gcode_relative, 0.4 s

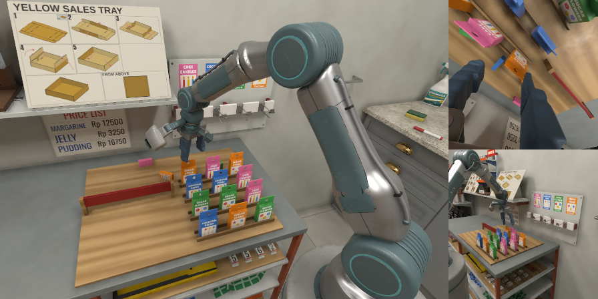R 646 158 957, 17 6 -98, -34 94 -1, 68. Base. Camera -40 434 1507, 69 -44 -57, -49 -87 7

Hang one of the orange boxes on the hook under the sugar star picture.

G91 G1 X-4.6 Y17.7 Z-3.8 A1.2 B-3.1 C-25.1 S67.6
